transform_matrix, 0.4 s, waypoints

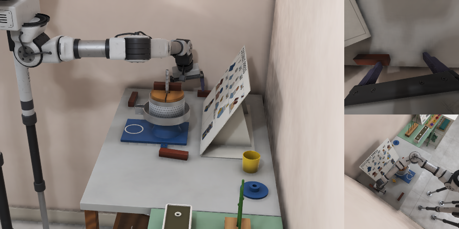R 738 400 28, 11 27 -96, -97 -19 -16, 110. Base. Camera 945 -1577 961, -12 88 -47, 99 15 2
matrix: 0.228 -0.968 0.107 0.738 -0.944 -0.192 0.269 0.400 -0.240 -0.162 -0.957 0.028; gripper: 0.110
base: 0.000 0.000 0.000

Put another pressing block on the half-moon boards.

matrix: 0.286 -0.956 0.067 0.708 -0.928 -0.259 0.267 0.396 -0.238 -0.139 -0.961 0.034
